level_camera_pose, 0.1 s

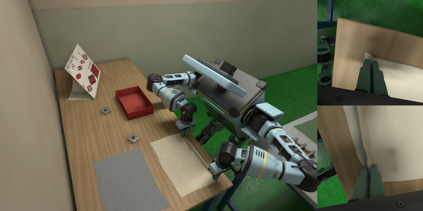R 209 874 792, 0 100 -1, -89 0 -46, 5. L 347 874 514, 0 100 0, -89 0 -45, 3. Base. Camera 1688, 4 63 77, 100 -6 0
R552719448500600499411500454005 L587718378500600500411500455003 B500500500

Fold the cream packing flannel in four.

R552719448500600500411500454006 L587719378500600500411500455000
